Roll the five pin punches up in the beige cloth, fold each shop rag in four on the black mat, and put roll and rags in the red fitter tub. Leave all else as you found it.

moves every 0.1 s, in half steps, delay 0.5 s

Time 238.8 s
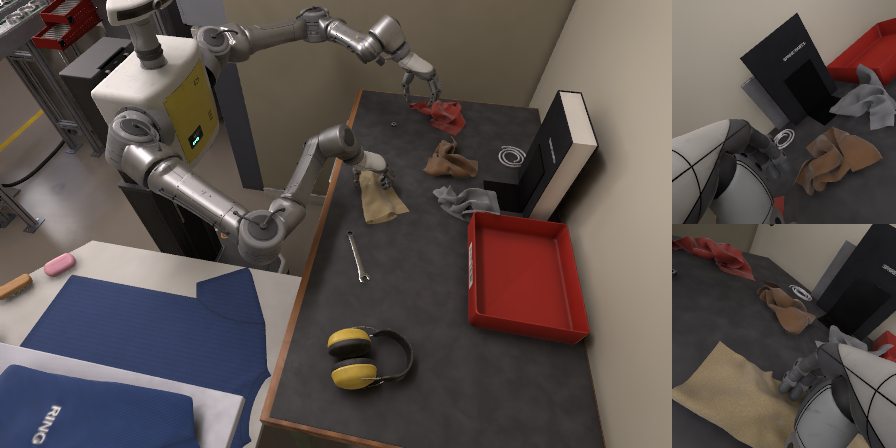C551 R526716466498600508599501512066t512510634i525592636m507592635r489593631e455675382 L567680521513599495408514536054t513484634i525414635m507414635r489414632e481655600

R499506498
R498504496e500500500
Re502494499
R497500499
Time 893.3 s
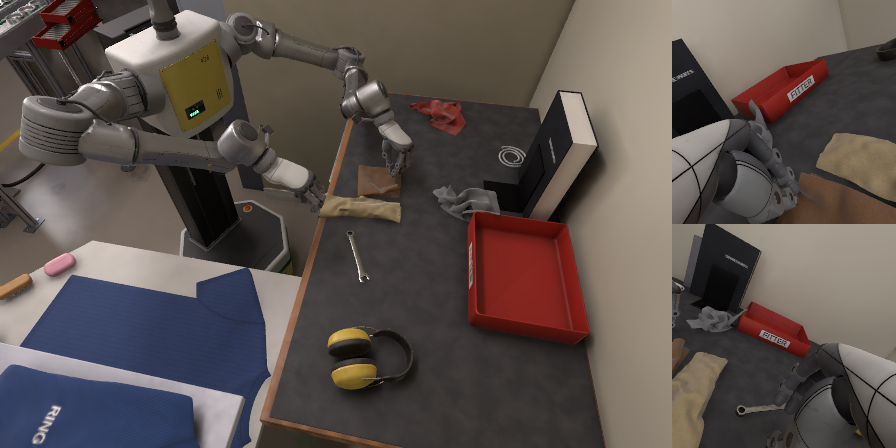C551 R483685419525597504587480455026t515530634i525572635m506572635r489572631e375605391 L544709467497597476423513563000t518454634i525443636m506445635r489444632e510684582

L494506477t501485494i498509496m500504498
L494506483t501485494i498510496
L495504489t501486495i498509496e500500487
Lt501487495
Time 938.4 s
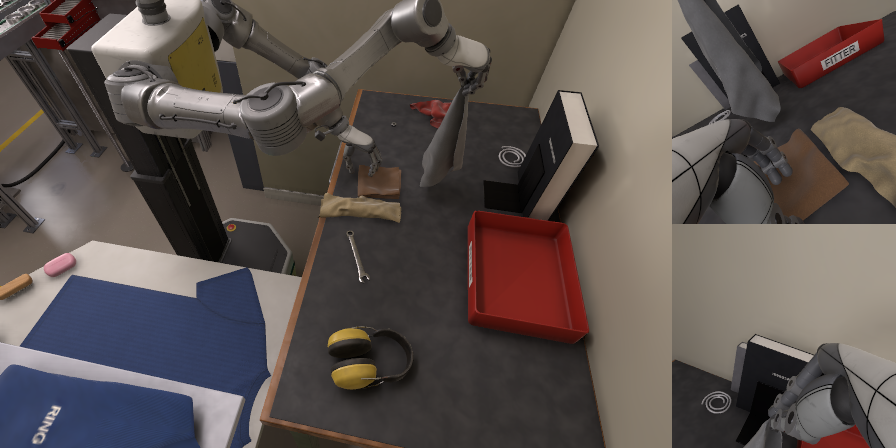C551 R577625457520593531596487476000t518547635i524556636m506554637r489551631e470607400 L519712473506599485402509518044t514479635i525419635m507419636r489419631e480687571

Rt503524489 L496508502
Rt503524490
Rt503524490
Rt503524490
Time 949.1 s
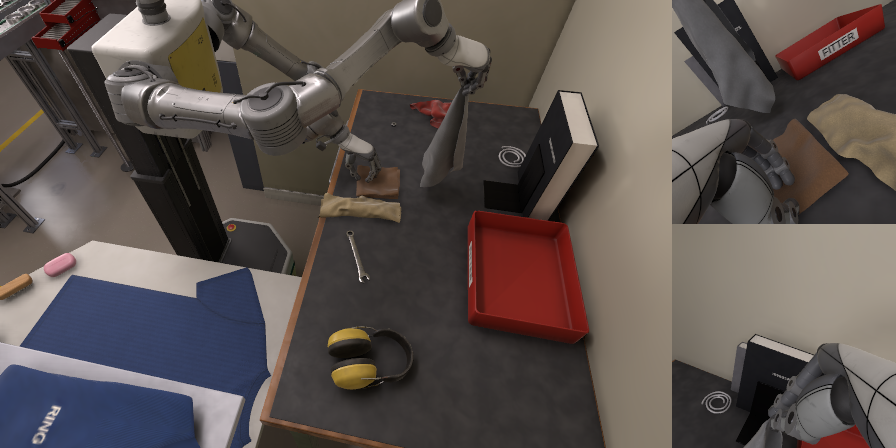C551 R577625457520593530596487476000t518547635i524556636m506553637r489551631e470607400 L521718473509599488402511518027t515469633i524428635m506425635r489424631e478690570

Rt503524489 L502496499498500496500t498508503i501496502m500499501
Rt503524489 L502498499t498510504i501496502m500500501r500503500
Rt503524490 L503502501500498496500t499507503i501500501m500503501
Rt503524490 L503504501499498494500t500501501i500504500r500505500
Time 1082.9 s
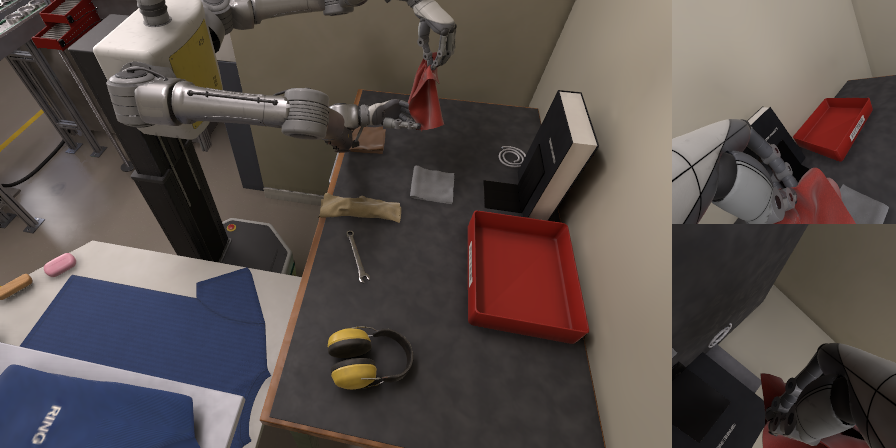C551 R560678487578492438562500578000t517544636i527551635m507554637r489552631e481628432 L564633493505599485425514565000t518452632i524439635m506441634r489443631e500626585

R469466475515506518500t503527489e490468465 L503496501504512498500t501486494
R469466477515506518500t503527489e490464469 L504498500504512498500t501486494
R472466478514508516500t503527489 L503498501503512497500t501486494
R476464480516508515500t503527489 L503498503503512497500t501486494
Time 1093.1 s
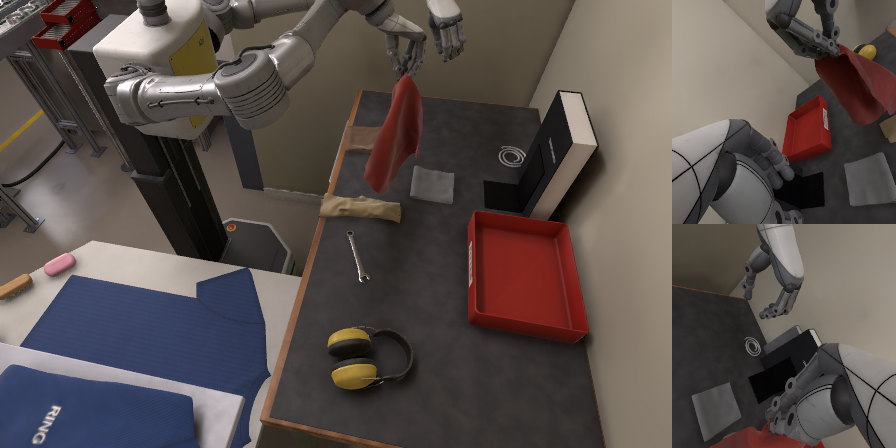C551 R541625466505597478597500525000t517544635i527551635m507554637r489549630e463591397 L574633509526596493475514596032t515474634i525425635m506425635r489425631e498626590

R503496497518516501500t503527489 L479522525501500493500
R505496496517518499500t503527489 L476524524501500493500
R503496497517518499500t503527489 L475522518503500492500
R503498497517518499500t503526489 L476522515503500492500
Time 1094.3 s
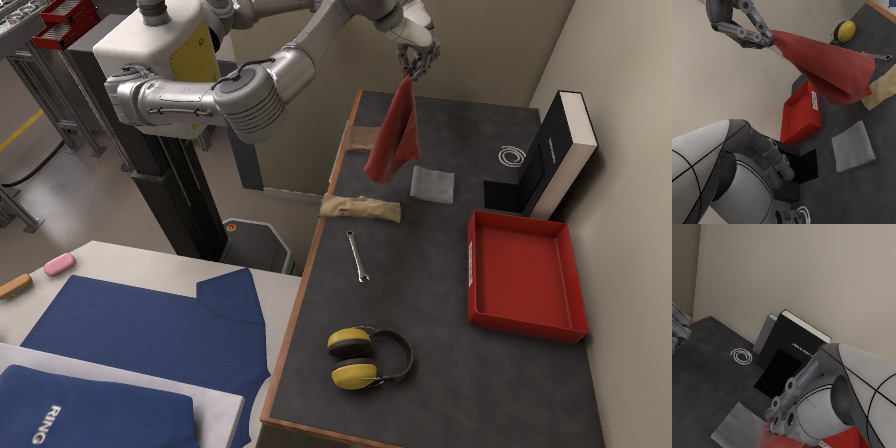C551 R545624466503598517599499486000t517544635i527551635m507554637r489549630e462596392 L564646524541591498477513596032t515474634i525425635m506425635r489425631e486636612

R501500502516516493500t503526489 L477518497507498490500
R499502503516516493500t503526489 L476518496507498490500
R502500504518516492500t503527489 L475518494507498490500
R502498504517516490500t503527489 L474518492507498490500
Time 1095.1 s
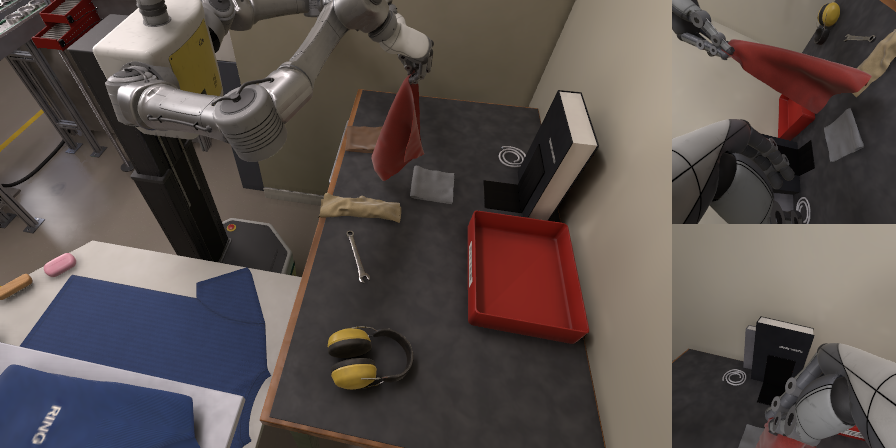C551 R547624468519590538592497461000t517544635i527551635m507553637r489549630e461603388 L555655524554584506476509597032t515474634i525425635m506425635r489425631e482643617

R502502505516516491500t503527489 L475520483508498490500
R502500508516518491500t503527489 L474518481507498490500
R502500508516518491500t503527489 L473518479506498489500
R502500508517516490500t503527489 L470518478506498489500
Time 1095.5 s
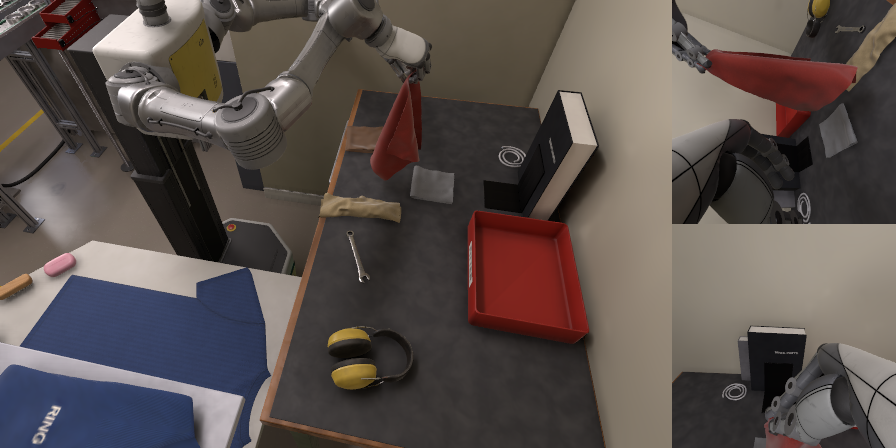C551 R549624470531583546587496450000t517544635i527551635m507553637r489549630e462606387 L551659522560580511475506596032t515474634i525425635m506425635r489425631e481647617

R501500511516514491500t503527489 L472520478507498490500
R502502508514514492500t503527489 L477516478506498493500
R501500506510512493500t503527489 L480512481506498493500
R500500504507508497500t503527489 L484508485504498494500
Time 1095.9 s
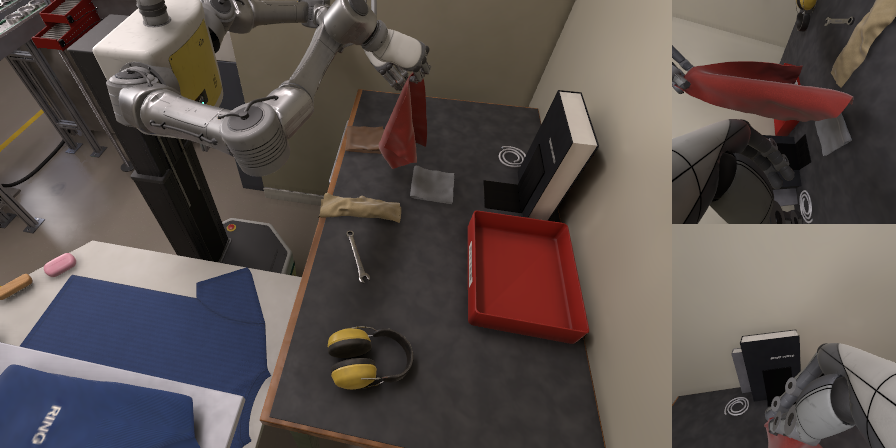C551 R550624472542575550579497439000t517544635i527551635m507553637r489549630e463611388 L546663519565574516473503596032t515474634i525425635m506425635r489425631e481652614

R499500503505506498500t503527489 L489504490
Rt503527489 L493502494502500499500
Rt503527489
Rt503527489
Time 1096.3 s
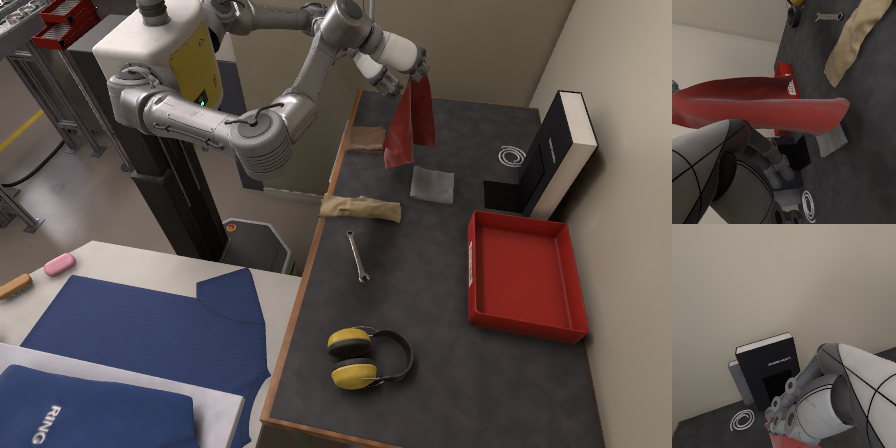C551 R552624474552567553572499430000t517544635i527551635m507553637r489549630e465615390 L541667515570569520472501596032t515474634i525425635m506425635r489425631e483657610

Rt503527489
Rt503527489
Rt503527489
Rt503527489
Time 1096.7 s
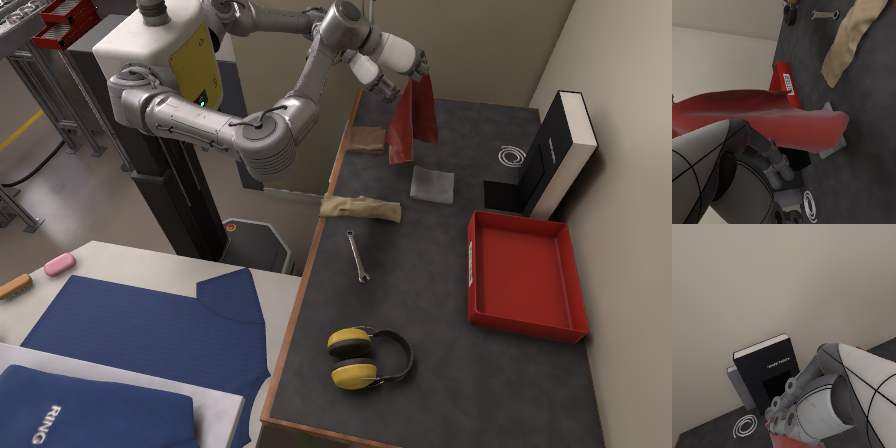C551 R552624474555564553569500428000t517544635i527551635m507553637r489549630e466616391 L540668513571567521471500596032t515474634i525425635m506425635r489425631e483659608

Rt503527489
Rt503527489
Rt503527489
Rt503527489
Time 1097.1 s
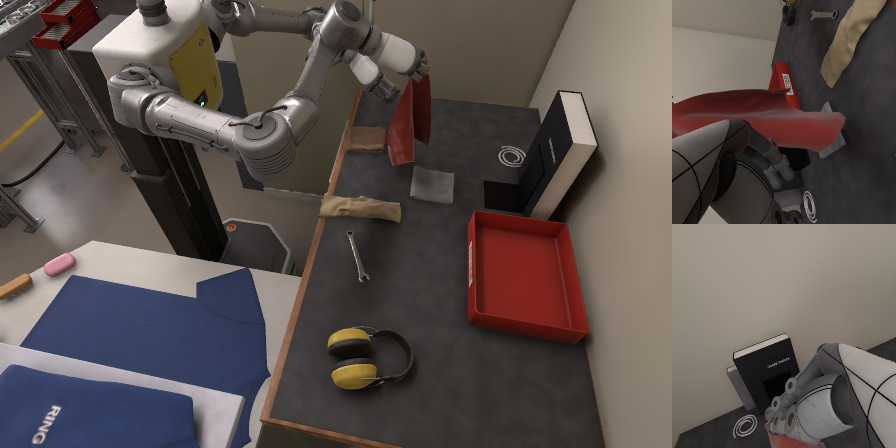C551 R552624474555564553569500428000t517544635i527551635m507553637r489549630e466616391 L540668513571567521471500596032t515474634i525425635m506425635r489425631e483659608

Rt503527489
Rt503527489
Rt503527489
Rt503527489
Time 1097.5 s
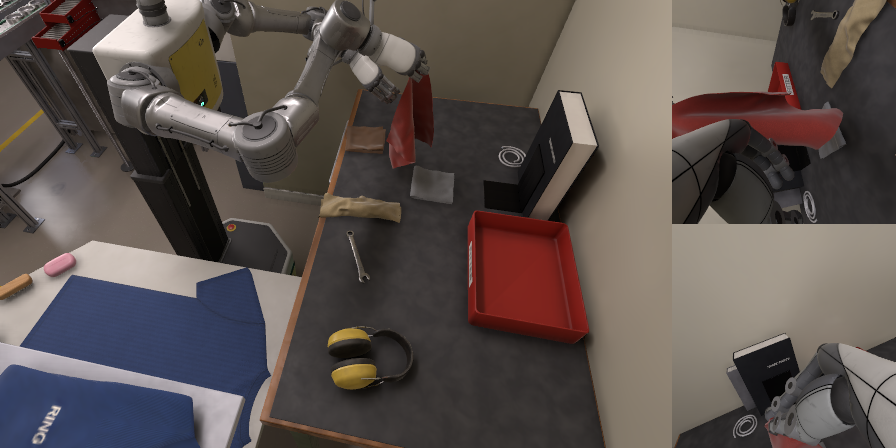C551 R552624474555564553569500428000t517544635i527551635m507553637r489549630e466616391 L540668513571567521471500596032t515474634i525425635m506425635r489425631e483659608

Rt503527489
Rt503527489
Rt503527489
Rt503527489
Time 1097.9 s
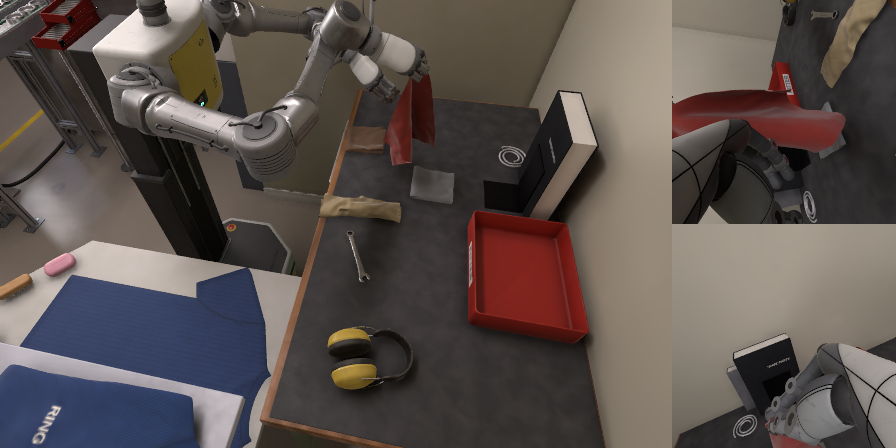C551 R552624474555564553569500428000t517544635i527551635m507553637r489549630e466616391 L540668513571567521471500596032t515474634i525425635m506425635r489425631e483659608

Rt503527489
Rt503527489
Rt503527489
Rt503527489
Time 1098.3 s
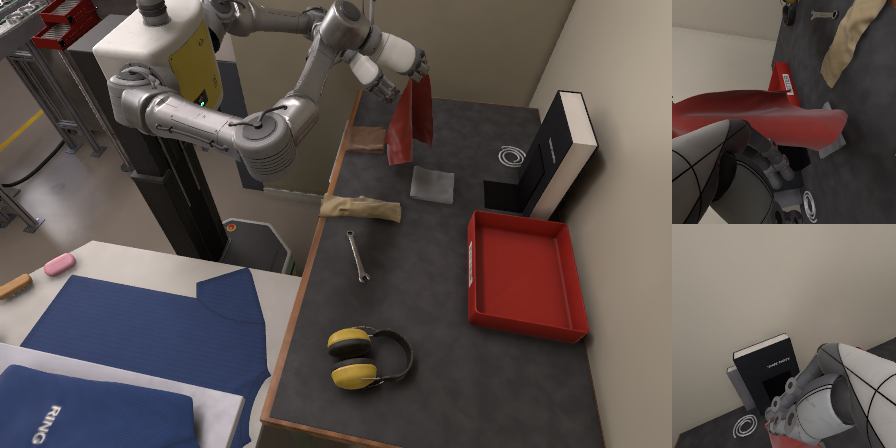C551 R552624474555564553569500428000t517544635i527551635m507553637r489549630e466616391 L540668513571567521471500596032t515474634i525425635m506425635r489425631e483659608

Rt503527489
Rt503527489
Rt503527489
Rt503527489
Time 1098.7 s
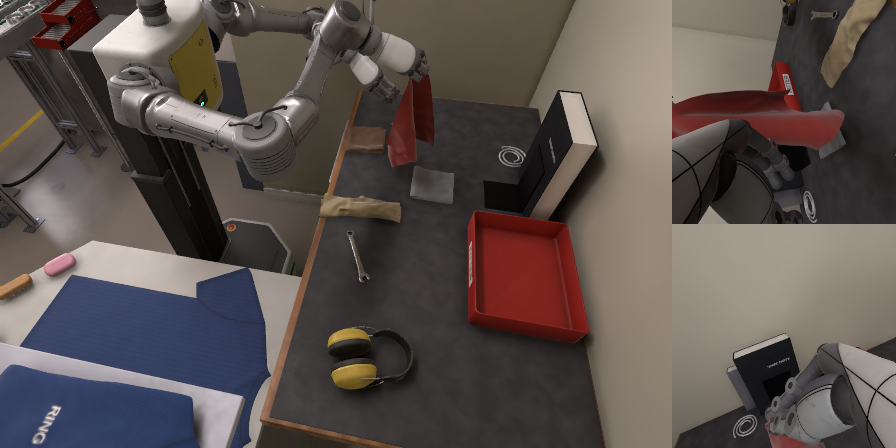C551 R552624474555564553569500428000t517544635i527551635m507553637r489549630e466616391 L540668513571567521471500596032t515474634i525425635m506425635r489425631e483659608

Rt503527489
Rt503527489
Rt503527489
Rt503527489
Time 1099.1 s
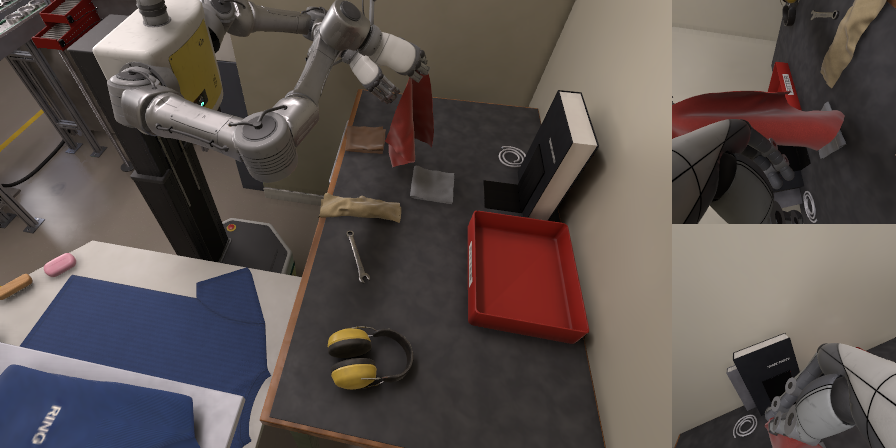C551 R552624474555564553569500428000t517544635i527551635m507553637r489549630e466616391 L540668513571567521471500596032t515474634i525425635m506425635r489425631e483659608

Rt503527489 L497498497
R497498499500496500500t503527489 L495498494499502498500
R502498499500494500500t503527489 L491498489501504497500
R504498498502490499500t503527489 L485498482501506497500
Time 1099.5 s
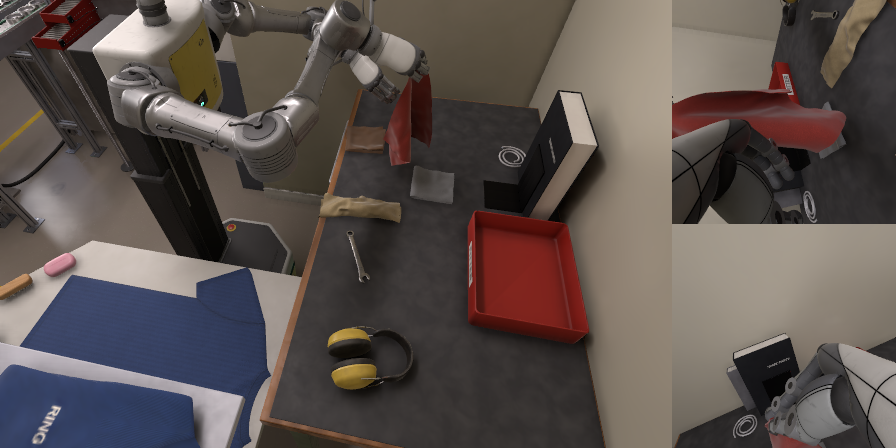C551 R552624474555564553569500428000t517544635i527551635m507553637r489549630e466616391 L540668513571567521471500596032t515474634i525425635m506425635r489425631e483659608

R504496500502486499500t503527489 L483496477500510496500
R506496499500484500500t503527489e493500490 L482496471500512496500
R509498500500482500500t503526489 L481496469502512495500
R510498502502480499500t503526489 L481498467502512495500
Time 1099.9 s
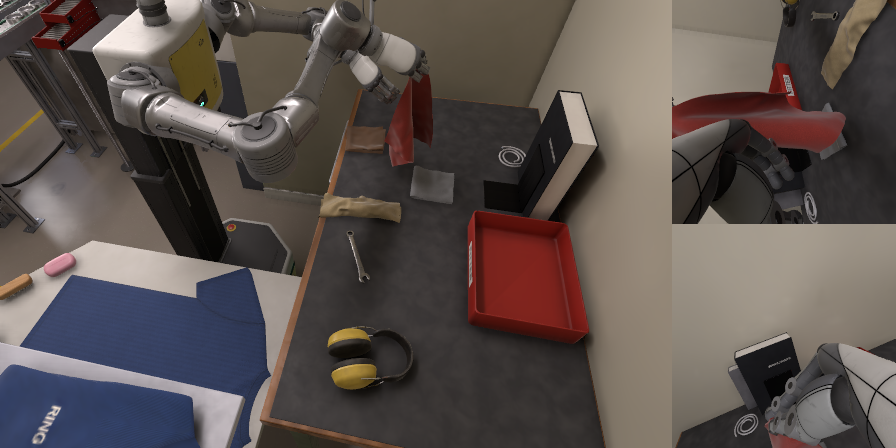C551 R553624475554564554571500430000t517544635i527551635m507553637r489549630e466617391 L539668512572566520473500596032t515474634i525425635m506425635r489425631e483659608

R510498502501480497500t503526489 L482498466502514495500
R509498500499480498500t503526489 L484496465499514494500
R507498501500482500500t503526489 L486496465499514494500
R505498502500482500500t503526489 L487498466502514495500
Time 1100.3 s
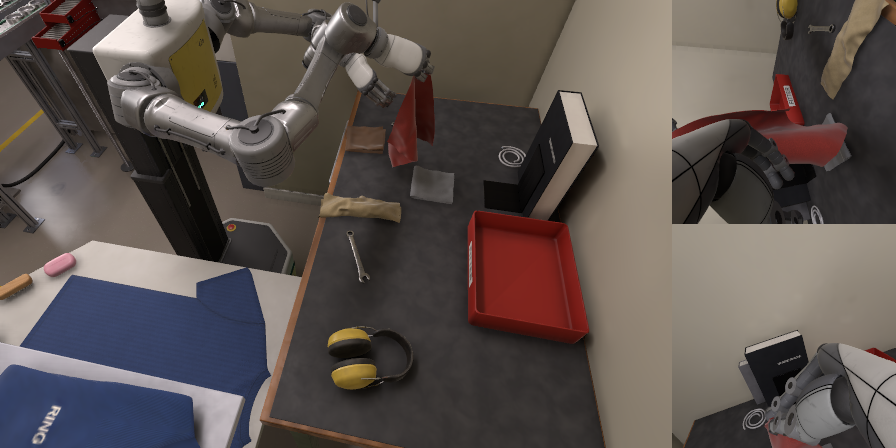C551 R555624475546564561580500440000t517544635i527551635m507553637r489549630e464617388 L535667505576563514482500598032t515474634i525425635m506425635r489425631e484660605

R506498504500482500500t503526489 L488498464501514493500
R506498504502482499500t503526489e500498500 L488496464499514494500
R506498504502482499500t503526489 L490498463499514494500
R506498504500484500500t503526489 L492498464499514494500
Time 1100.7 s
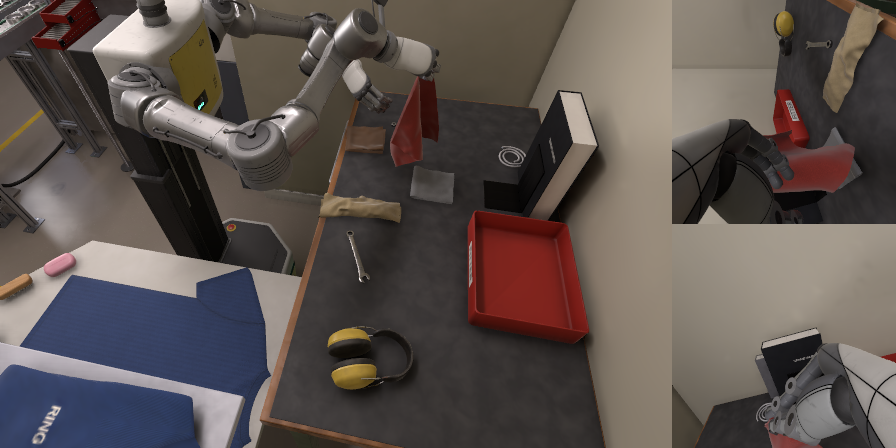C551 R557624476538564567587500451000t517545635i527551635m507554637r489549630e463618387 L533667498580560507491500600032t515474634i525425635m506425635r489425631e486662602

R506498504500484500500t503526489 L496498462499514494500
R505498506500484500500t503526489 L498498461498514492500
R505500506500486500500t503526489 L500498461498516492500
R505498506499486498500t503526489 L501496460498516492500
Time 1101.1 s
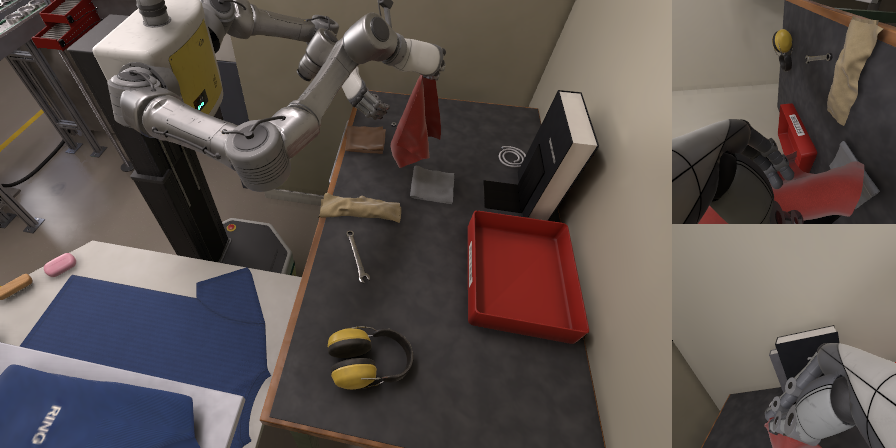C551 R559624477528564572593500463000t517545635i527551635m507554637r489549630e463617386 L531667490583556499501500600032t515474634i525425635m506425635r489425631e487662598

R503498507501486497500t503526489 L502496462498514492500
R502496505502488499500t503526489 L502498466499512494500
R502498504500490500500t503526489 L502498471498510496500
R499496503500492500500t503526489 L502498479498508496500
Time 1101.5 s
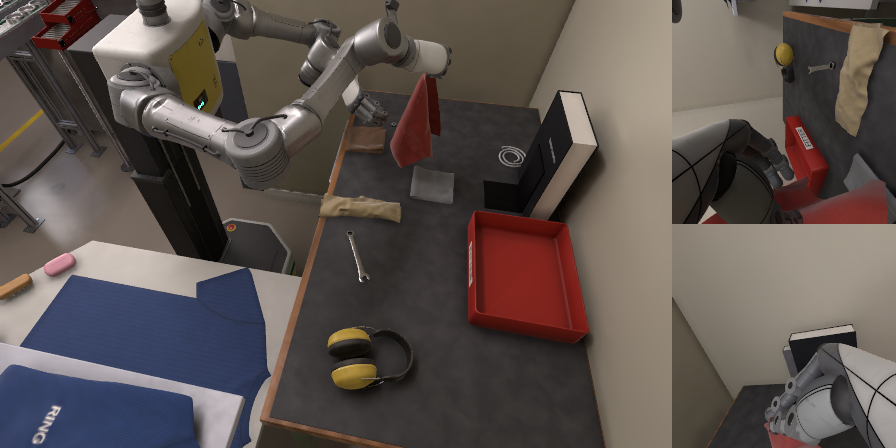C551 R560625479518564574597500476000t517545635i527551635m507554637r489549630e463616387 L531666480585551489513500599032t515474634i525425635m506425635r489425631e489664593

Rt503526489 L500498487499506498500
R496498502499498498500t503526489
R498498501t503526489
Rt503526489 L496498502499500498500
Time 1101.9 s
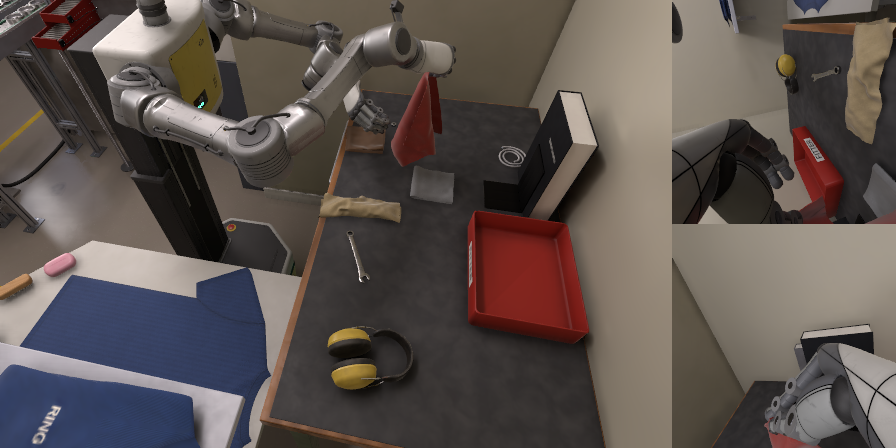C551 R561625480512564576599500484000t518545635i527551635m507554637r489549630e464616388 L533666473586548482521500598032t515474634i525425635m506425635r489425631e491664589

Rt503526489
Rt503526489 L497498499
Rt503526489
Rt503526489
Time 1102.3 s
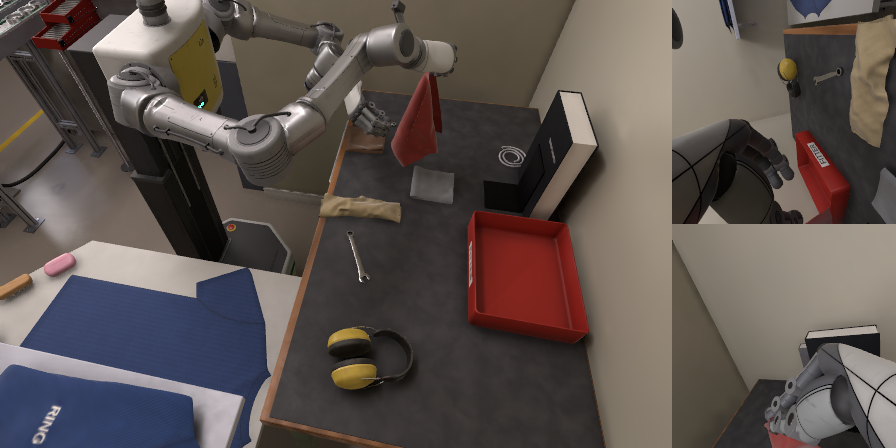C551 R561624480511564576599500486000t518545635i527551635m507554637r489549630e464616388 L533666471586547480523500597032t515474634i525425635m506425635r489425631e491663589

Rt503526489
Rt503526489
Rt503526489
Rt503526489
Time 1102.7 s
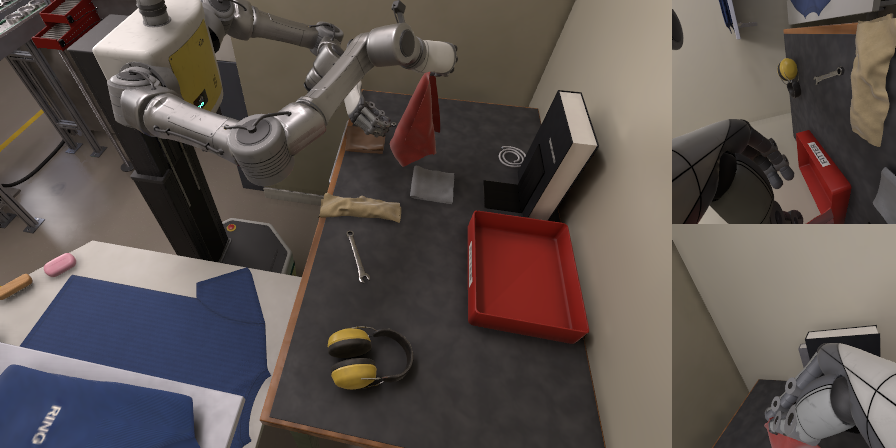C551 R561624480511564576599500486000t518545635i527551635m507554637r489549630e464616388 L533666471586547480523500597032t515474634i525425635m506425635r489425631e491664589

Rt503526489
Rt503526489
Rt503526489
Rt503526489
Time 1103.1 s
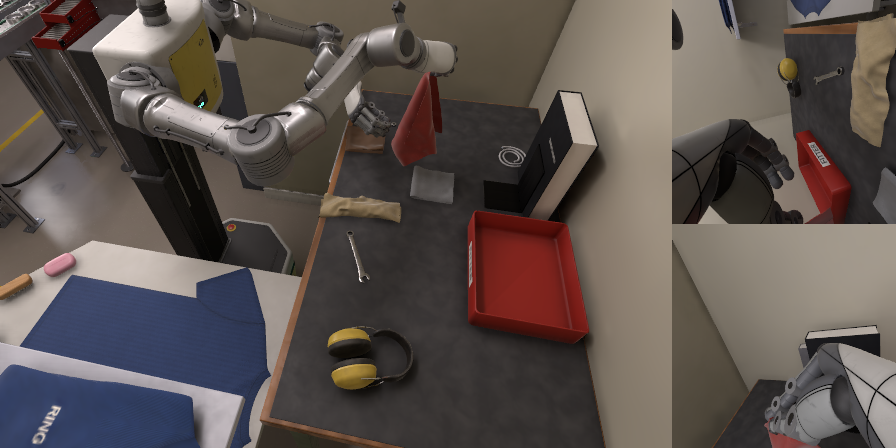C551 R561624480511564576599500486000t518545635i527551635m507554637r489549630e464616388 L533666471586547480523500597032t515474634i525425635m506425635r489425631e491664589

Rt503526489
Rt503526489
Rt503526489
R496498502t503526489
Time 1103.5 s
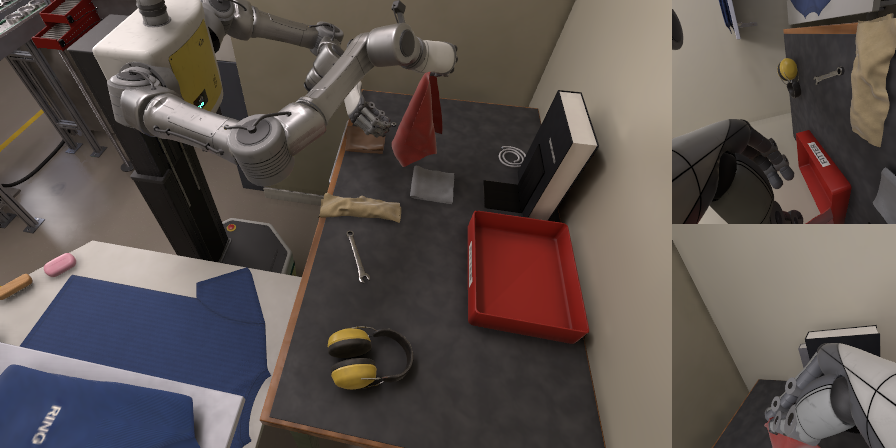C551 R561624480511564576599500486000t518545635i527551635m507554637r489549630e464616388 L533666471586547480523500597032t515474634i525425635m506425635r489425631e491664589

R495498502t503526489
Rt503526489
R496498502t503526489
Rt503526489
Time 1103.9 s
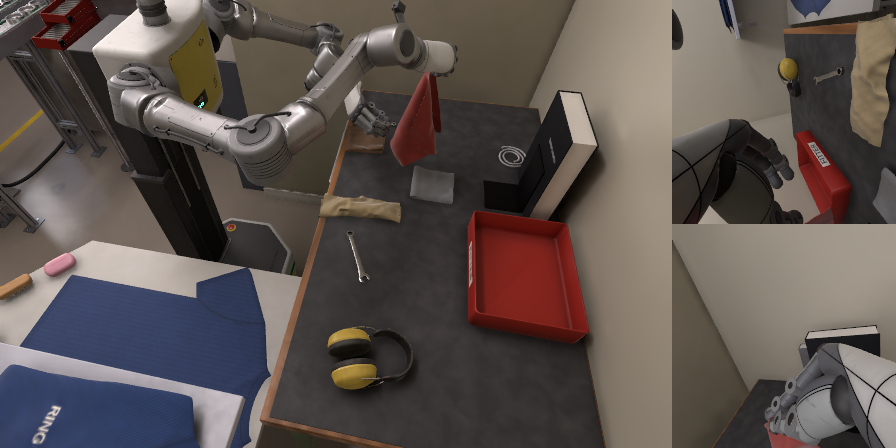C551 R561624480511564576599500486000t518545635i527551635m507554637r489549630e464616388 L533666471586547480523500597032t515474634i525425635m506425635r489425631e491664589

Rt503526489
Rt503526489
Rt503526489
Rt503526489
Rt503526489
Rt503526489 L498498501
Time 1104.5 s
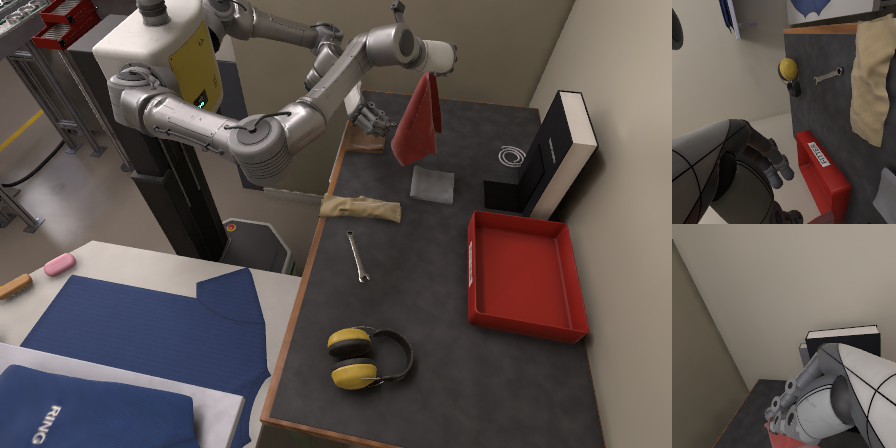C551 R561624480511564576599500486000t518545635i527551635m507554637r489549630e464616388 L533666471586547480523500597032t515474634i525425635m506425635r489425631e491664589

Rt503526489 L503500501
Rt503526489 L508504498
Rt503526489 L513506499
Rt503526489 L519510498
Rt503526489 L525512497
Rt503526489 L529514496
Rt503526489 L531516495
Rt503526489 L531516495
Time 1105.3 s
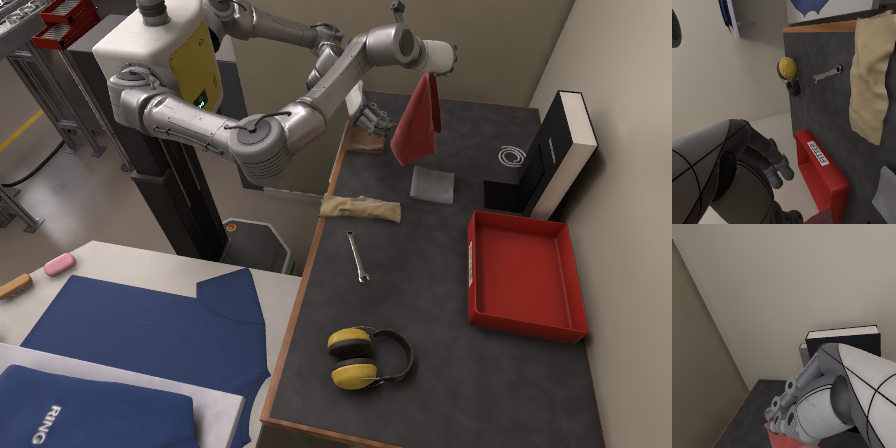C551 R561624480511564576599500486000t518545635i527551635m507554637r489549630e464616388 L535667471586547479523500597032t515474634i525425635m506425635r489425631e491664588

Rt503526489 L531516495
Rt503526489 L530516493
Rt503526489 L525514493
Rt503526489 L520510495
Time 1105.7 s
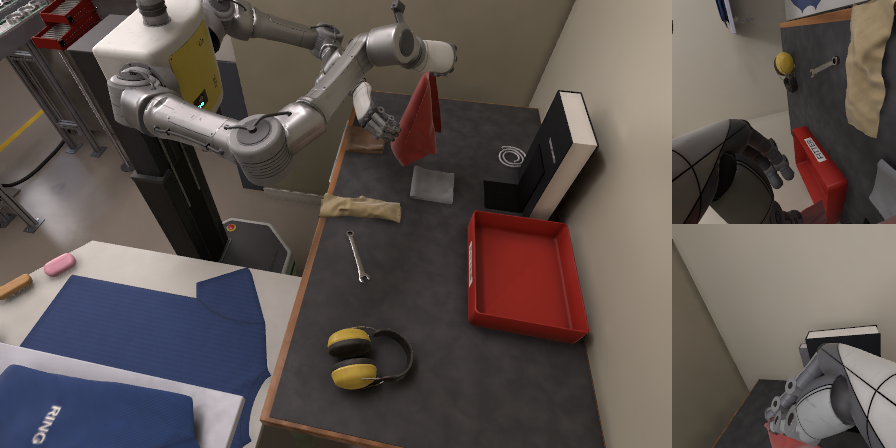C551 R561624480511564576599500486000t518545635i527551635m507554637r489549630e464616388 L542671470586547480523500597032t515474634i525425635m506425635r489425631e491665587

Rt503526489 L514506496
Rt503526489 L508504498
Rt503526489 L504502498
Rt503526489
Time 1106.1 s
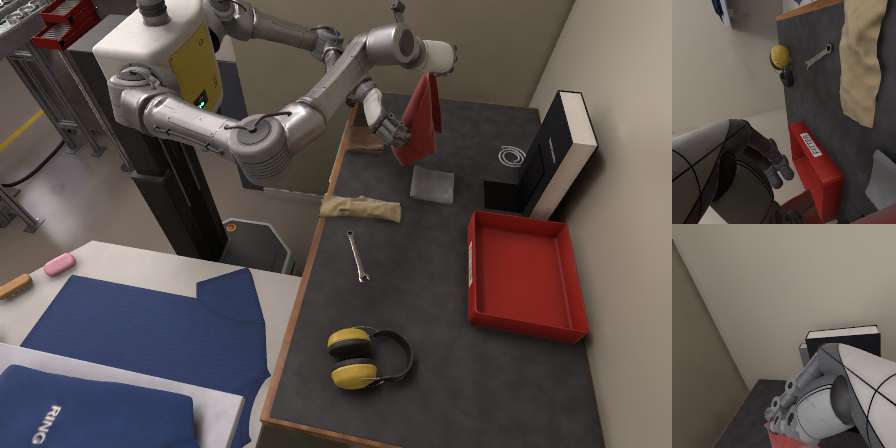C551 R561624480511564576599500486000t518545635i527551635m507554637r489549630e464616388 L549674468586547480523500597032t515474634i525425635m506425635r489425631e491665585

Rt503526489
Rt503526489
Rt503526489
Rt503526489
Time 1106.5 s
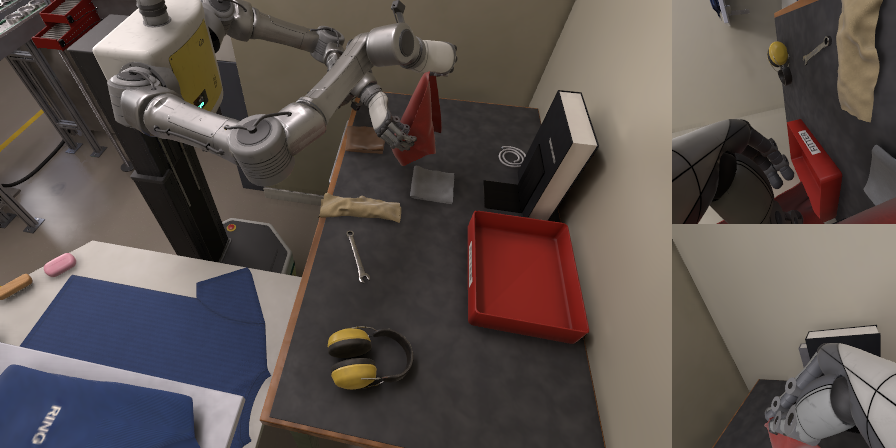C551 R561624480511564576599500486000t518545635i527551635m507554637r489549630e464616388 L551676468586547480523500597032t515474634i525425635m506425635r489425631e491666584

Rt503526489
Rt503526489
Rt503526489 Lt500497500i500503500m500503500r500503500
Rt503526489 Lt501496500i500504500m500505500r500505500
Rt503526489 Lt501496500i500504500
Rt503526489 Lt501496500i500504500m500505500r500505500
Rt503526489 Li500504500m500505500r500505500
Rt503526489 Lt500497500i500505500m500505500r500505500
Rt503526489 Lt500497500i500505500m500505500r500505500
Rt503526489 Lt500497500i500505500m500505500r500505500
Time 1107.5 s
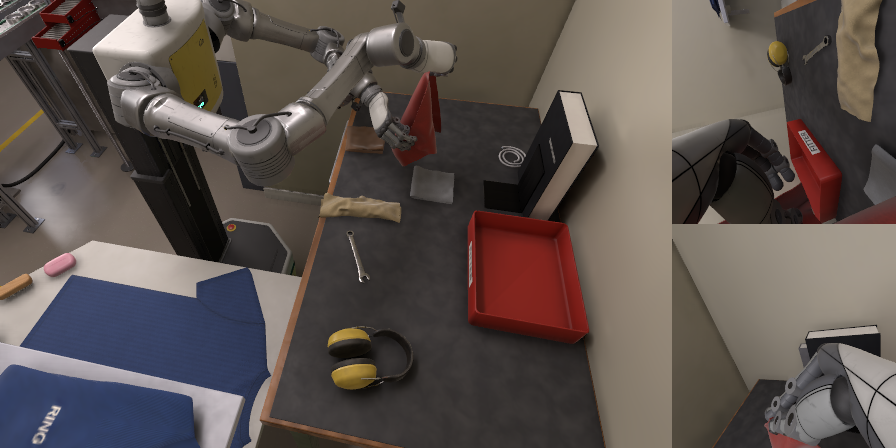C551 R561624480511564576599500486000t518545635i527551635m507554637r489549630e464616388 L551676468586547480523500597025t515470634i525429635m506429635r489429631e491666584

Rt503526489 Lt500497500i500505500m500505500r500505500
Rt503526489 Lt501497500i500505500m500505500r500505500
Rt503526489 Lt501497500i500505500m500505500r500505500
Rt503526489 Lt501496500i500505500m500505500r500505500
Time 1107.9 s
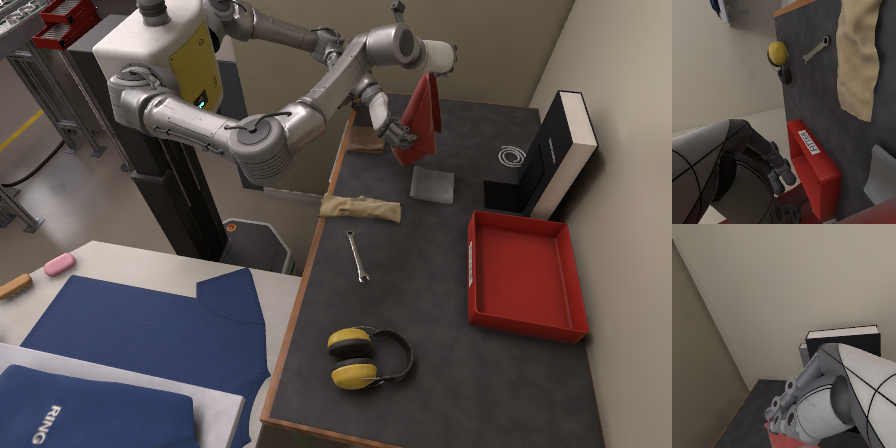C551 R561624480511564576599500486000t518545635i527551635m507554637r489549630e464616388 L551676468586547480523500597016t516467634i525434635m506435635r489435631e491666584

Rt503526489 Li500505500m500504500
Rt503526489 Lt501496501i500505500m500504500r500504500
Rt503526489 Li500506500m500505500r500505500
Rt503526489 Lt501495500i500505499
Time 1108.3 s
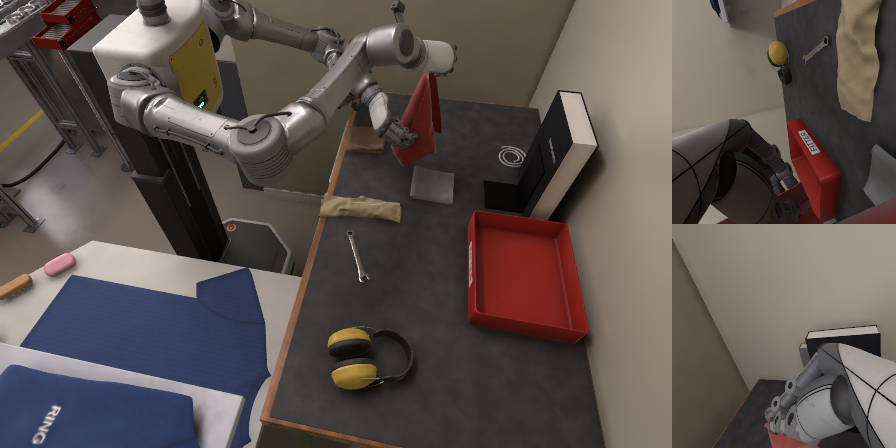C551 R561624480511564576599500486000t518545635i527551635m507554637r489549630e464616388 L551676468586547480523500597006t516463634i525440636m506441635r489441631e491666584

Rt503526489 Lt501492499
Rt503526489 Lt501491498i499504499m500504498
Rt503526489 Lt502482494i497509496m499507496
Rt503526489 Lt503474490i496514494m499510495
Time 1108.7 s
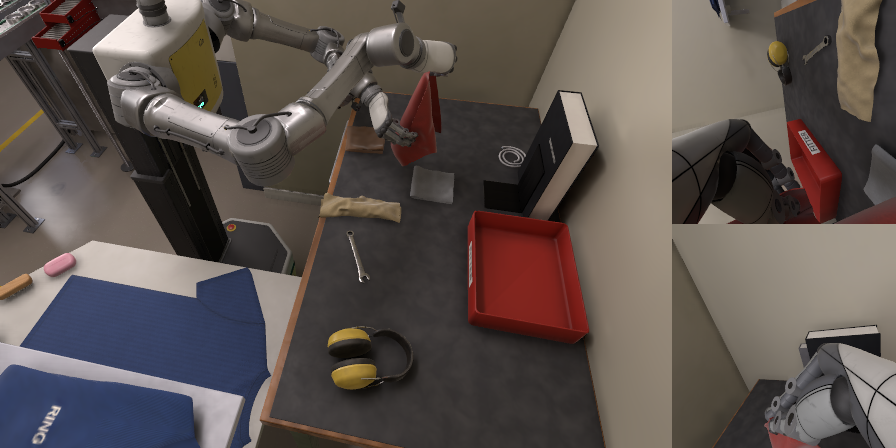C551 R561624480511564576599500486000t518545635i527551635m507554637r489549630e464616388 L551676468586547480523500597000t517461635i526444636m507445636r489446632e491666584

Rt503526489 Lt503472488i495515493m499511494
Rt503526489 Lt503473489
Rt503526489 Lt503473489
Rt503526489 Lt503474490i500518493
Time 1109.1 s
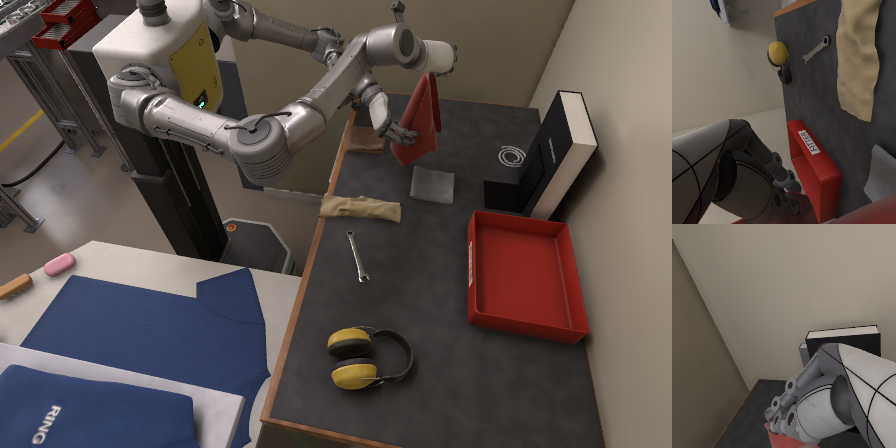C551 R561624480511564576599500486000t518545635i527551635m507554637r489549630e464616388 L551676468586547480523500597000t517460636i526446636m507445637r489449631e491666584

Rt503526489 Lt503474489
Rt503526489 Lt503473489
Rt503526489 Lt503473489
Rt503526489 Lt503473489
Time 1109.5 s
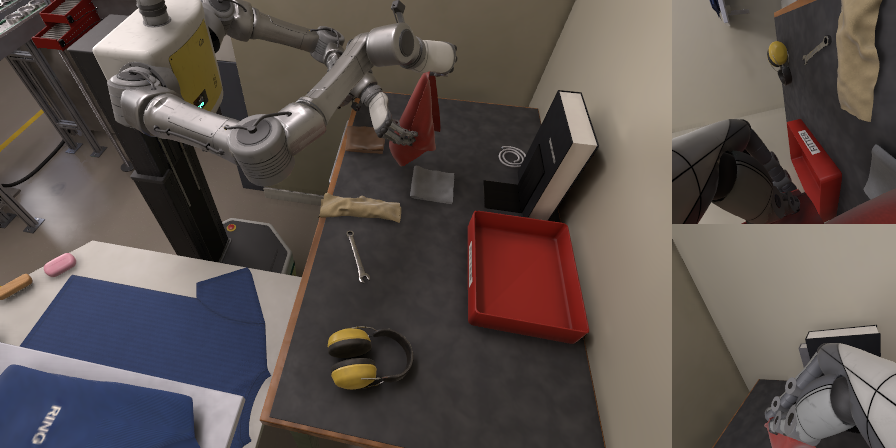C551 R561624480511564576599500486000t518545635i527551635m507554637r489549630e464616388 L551676468586547480523500597000t517459635i519444636m507447636r489449631e491666584

Rt503526489 Lt503473489
Rt503526489 Lt503473489
Rt503526489 Lt503473489
Rt503526489 Lt503473489
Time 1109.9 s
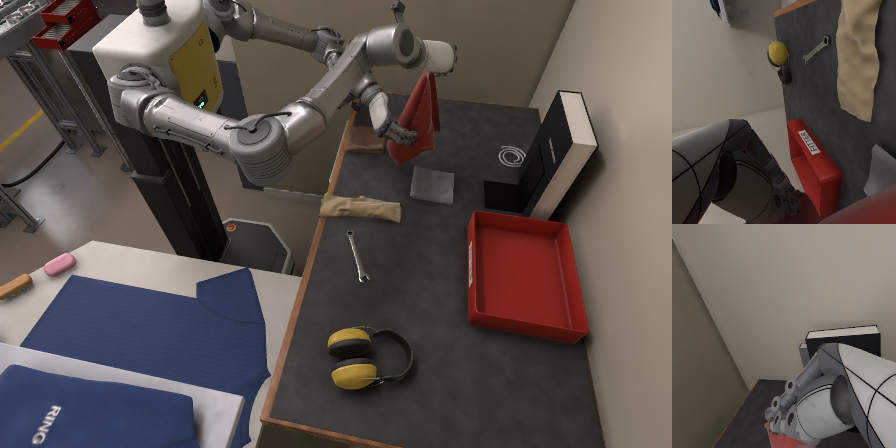C551 R561624480511564576599500486000t518545635i527551635m507554637r489549630e464616388 L551676468586547480523500597000t517459635i518445636m507448636r489449631e491666584

Rt503526489 Lt503473489
Rt503526489 Lt503473489
Rt503526489 Lt503473489
Rt503526489 Lt503473489
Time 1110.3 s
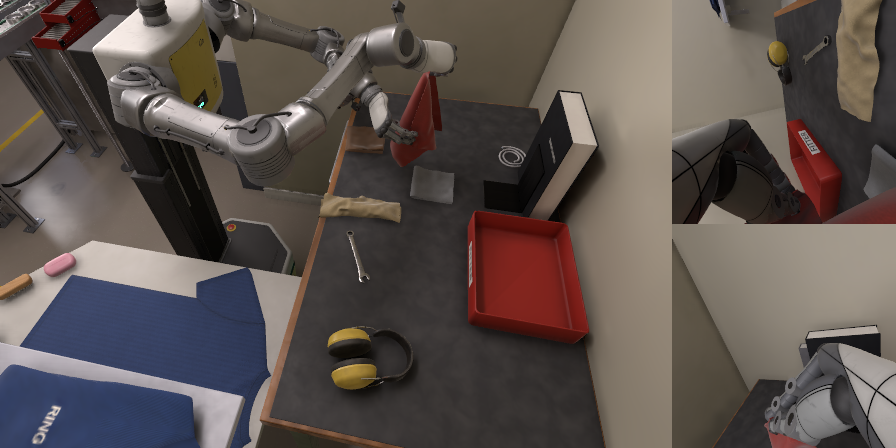C551 R561624480511564576599500486000t518545635i527551635m507554637r489549630e464616388 L551676468586547480523500597000t517459635i518445636m507448636r489449631e491666584

Rt503526489 Lt503473489
Rt503526489 Lt503473489
Rt503526489 Lt503473489
Rt503526489 Lt503473489
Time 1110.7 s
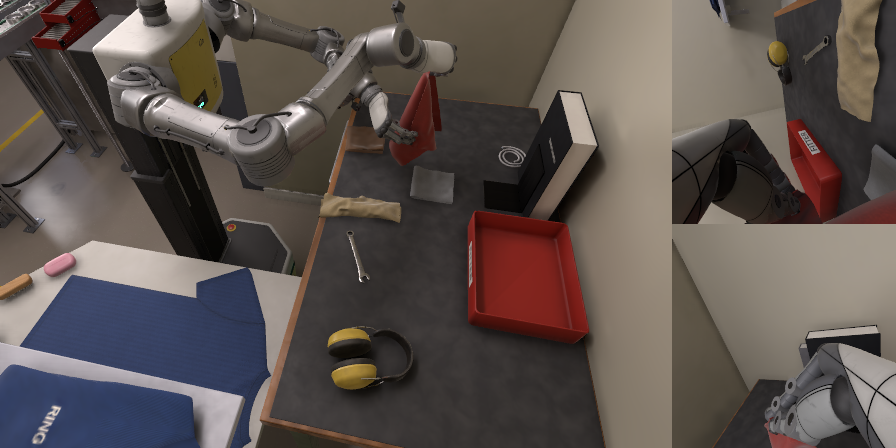C551 R561624480511564576599500486000t518545635i527551635m507554637r489549630e464616388 L551676468586547480523500597000t517459635i518445636m507448636r489449631e491666584

Rt503526489 Lt503473489
Rt503526489 Lt503473489
Rt503526489 Lt503473489
Rt503526489 Lt503473489
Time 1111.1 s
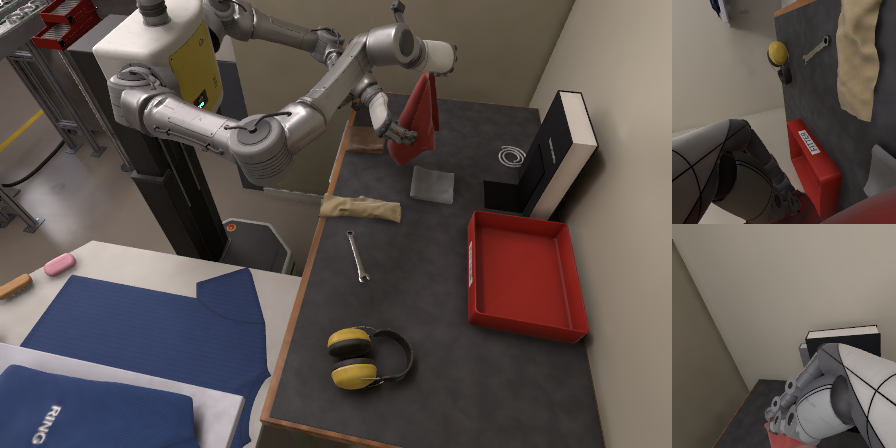C551 R561624480511564576599500486000t518545635i527551635m507554637r489549630e464616388 L551676468586547480523500597000t517459635i518445636m507448636r489449631e491666584

Rt503526489 Lt503473489
Rt503526489 Lt503473489
Rt503526489 Lt503473489
Rt503526489 Lt503473489
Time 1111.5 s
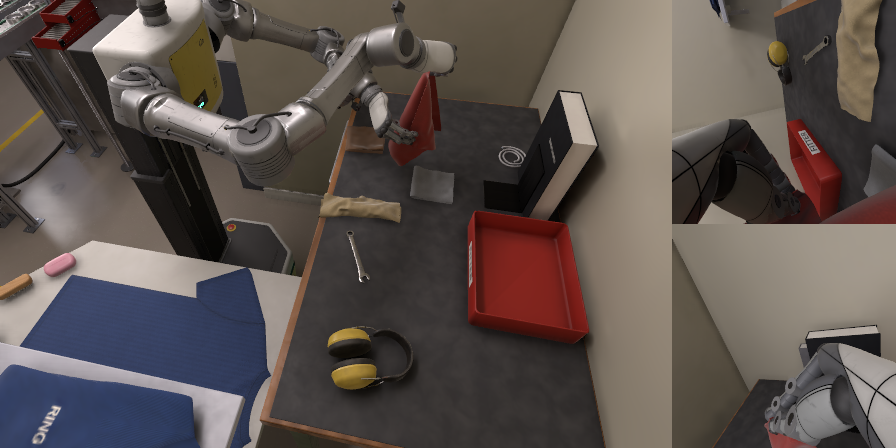C551 R561624480511564576599500486000t518545635i527551635m507554637r489549630e464616388 L551676468586547480523500597000t517459635i518445636m507448636r489449631e491666584

Rt503526489 Lt503473489
Rt503526489 Lt503473489
Rt503526489 Lt503473489
Rt503526489 Lt503473489
Rt503526489 Lt503473489
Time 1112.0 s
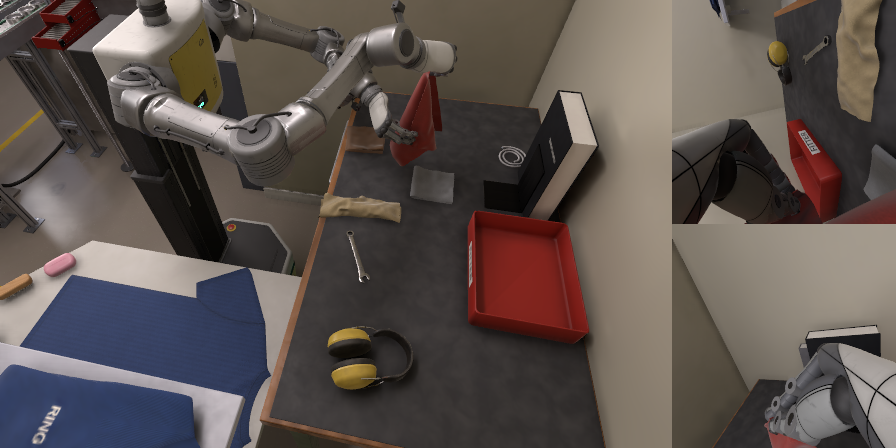C551 R561624480511564576599500486000t518545635i527551635m507554637r489549630e464616388 L551676468586547480523500597000t517459635i518445636m507448636r489449631e491666584

Rt503526489 Lt503473489
Rt503526489 Lt503473489
Rt503526489 Lt503473489
Rt503526489 Lt503473489
